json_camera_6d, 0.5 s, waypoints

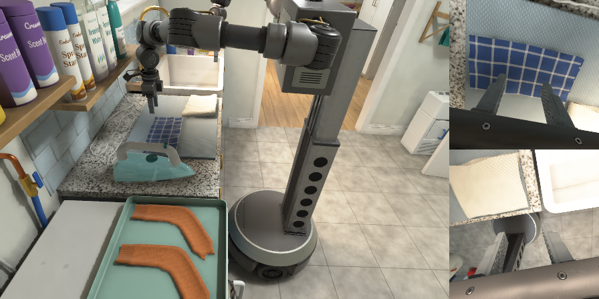R -45 -476 1370, -5 89 46, 0 -46 89, 50. L -293 -176 1078, -5 79 61, 1 -61 79, 50. Base. Camera 681, 5 -79 -61
{"right": {"position": [-0.045, -0.476, 1.370], "rotation": [-0.999, -0.050, -0.022, 0.004, -0.460, 0.888], "gripper": 0.050}, "left": {"position": [-0.293, -0.176, 1.078], "rotation": [-0.999, -0.047, -0.028, 0.007, -0.608, 0.794], "gripper": 0.050}, "base": [0.000, 0.000, 0.000]}

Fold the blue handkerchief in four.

{"right": {"position": [-0.045, -0.476, 1.370], "rotation": [-0.999, -0.050, -0.021, 0.005, -0.460, 0.888], "gripper": 0.050}, "left": {"position": [-0.278, -0.138, 1.114], "rotation": [-0.998, -0.039, -0.041, -0.009, -0.608, 0.794], "gripper": 0.050}, "base": [0.000, 0.000, 0.000]}
